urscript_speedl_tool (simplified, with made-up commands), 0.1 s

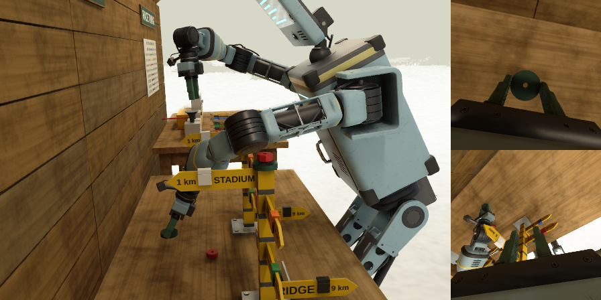R -119 152 1495, 8 100 -5, 35 2 93, 28. L -203 554 1235, -46 89 2, 4 0 100, 53. Base. Camera 610, -1 23 97, 100 4 0

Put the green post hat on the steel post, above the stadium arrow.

right: speedl(in_tool([0.000, 0.000, 0.000, 0.00, 0.00, 0.00]), a=5)
right: rq_move(190)
left: speedl(in_tool([0.008, 0.027, -0.288, -0.47, -0.17, 0.94]), a=5)
left: rq_move(150)
set_base([0.000, 0.000, 0.00])
